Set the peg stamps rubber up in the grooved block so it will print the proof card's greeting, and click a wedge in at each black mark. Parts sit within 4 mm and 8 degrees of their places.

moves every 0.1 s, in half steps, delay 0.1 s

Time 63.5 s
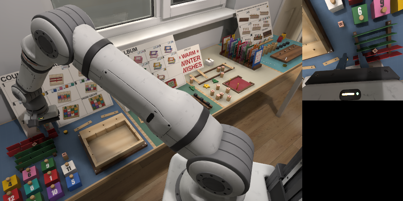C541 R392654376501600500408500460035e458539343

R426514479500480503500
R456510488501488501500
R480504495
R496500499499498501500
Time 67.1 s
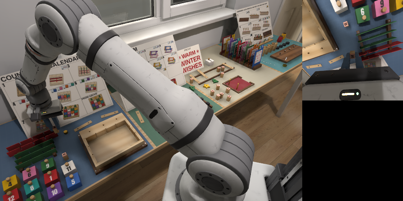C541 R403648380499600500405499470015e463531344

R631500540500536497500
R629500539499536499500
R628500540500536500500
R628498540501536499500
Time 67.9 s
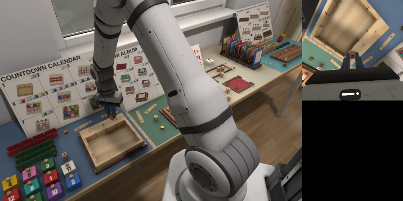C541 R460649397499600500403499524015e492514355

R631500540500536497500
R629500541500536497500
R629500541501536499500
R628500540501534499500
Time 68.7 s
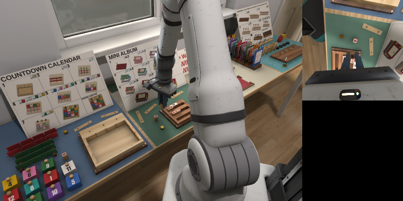C541 R516649413499600499429500571015e523510366

R601502533501528499500
R573514526500520497500
R543526516500510497500
R519530510500504500500
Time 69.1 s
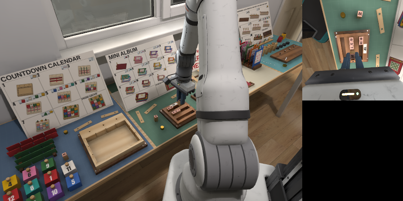C541 R536651419500600500444500583015e535512370

R506528503500502500500
R501516501
hold
hold
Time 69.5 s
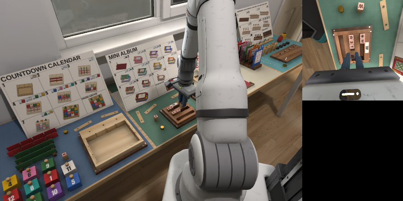C541 R537656420500600500445500583015e537516374

R499500499496500507500
R499502499493500513500
R500508500495500509500
R500514500497500503500
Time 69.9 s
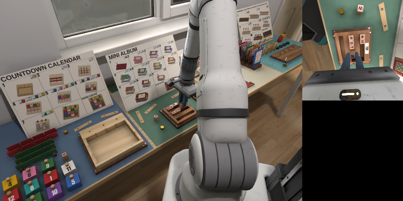C541 R537656420494600497445499583015e538517375

R499520499
R499522499
R500522500
R499522499
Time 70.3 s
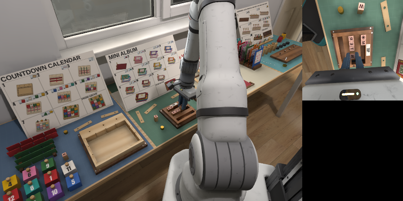C541 R537660420494600496445500583015e539519378

R499518499
R499514499
R499510499
hold
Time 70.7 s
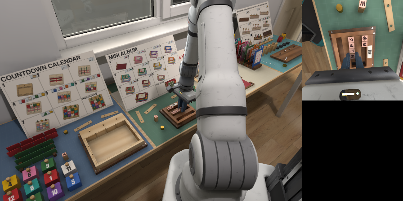C541 R537664419494600496445500583015e539522380

hold
hold
R500500500500500500512
hold
hold
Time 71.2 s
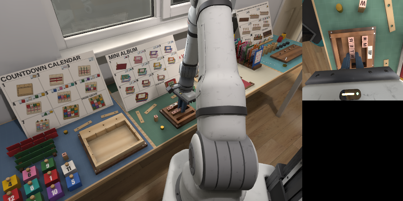C541 R536664419494600496445500583015e538522380

hold
hold
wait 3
R500484500
R501466501
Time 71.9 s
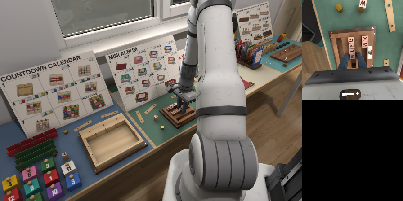C541 R536664419494600496445500583027e538523380

R511452505
R529448514500500500503
R556464529501500499500
R581484542
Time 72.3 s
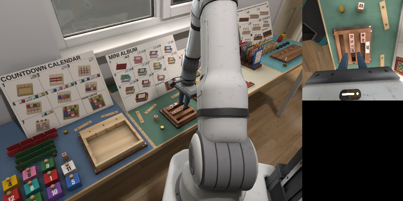C541 R539655421494600496445500583027e540517375

R604498553501502496500
R619502561503502494500
R623504563
R623508563504502496500
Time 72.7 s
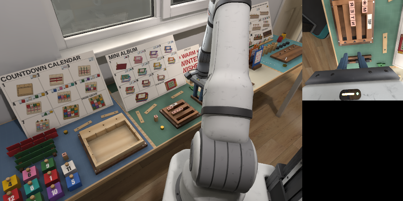C541 R561653432496600498445500584030e551521378

R613516559
R597522549503500494500
R569520536501500496500
R540512522
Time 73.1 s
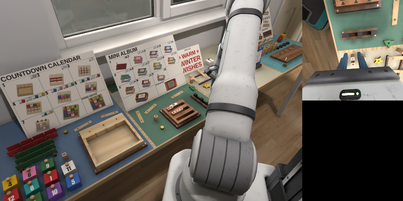C541 R585656444499600499446500584030e564532383

R519506510
R506502503501500499500
hold
hold
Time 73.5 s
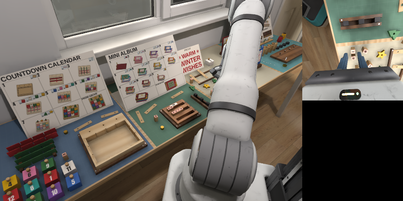C541 R591658447499600500446500584030e567535384

R497510500
R497522503500498500500
R497526503
R499524501500498500500
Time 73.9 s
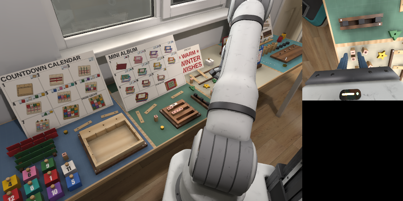C541 R590660447500600500446500584030e567537385

R499522499
R500518500
R500510500
R500504500
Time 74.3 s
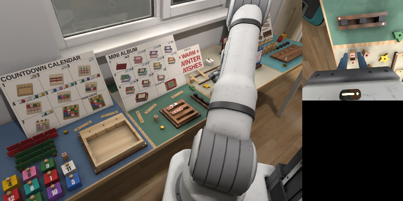C541 R590665447500600500445500583030e567540387

R500502500
R500502500500500500477
hold
hold
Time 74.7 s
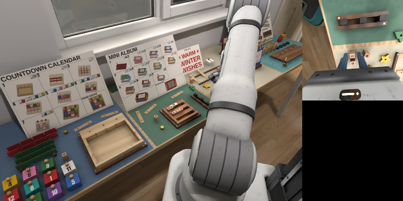C541 R590666447500600500445500583030e568540387

hold
hold
hold
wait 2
R500484500
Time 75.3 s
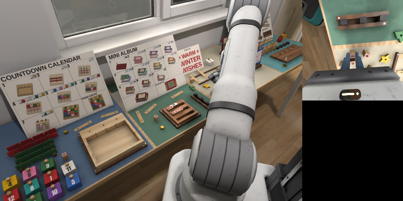C541 R590666447500600500445500583015e568540387

R499464499
R494438497
R484422493
R461434479
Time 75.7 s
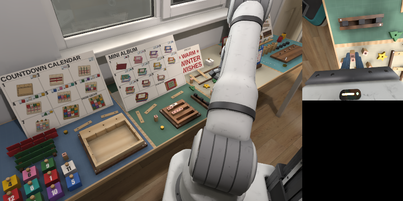C541 R590659447500600500445500583015e566535384

R436458466
R409480454
R387494444
R379504439
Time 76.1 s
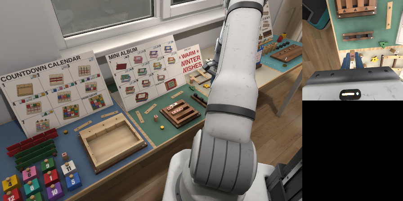C541 R577648440500600500445500583015e558523378

R379510439
R389522443
R403530451
R430526466
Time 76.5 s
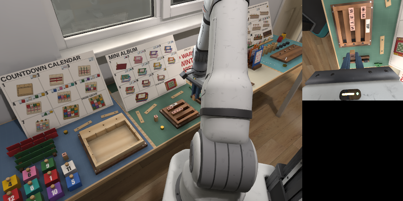C541 R551651427500600500445500583015e544516374

R459518480
R481510490
hold
hold
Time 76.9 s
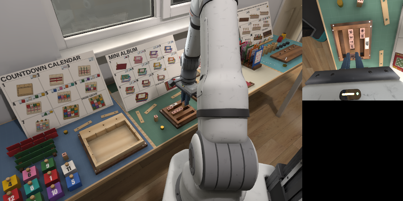C541 R540655422500600500445500583015e539516375

hold
R503506500
R501514499501498499500
R500520500
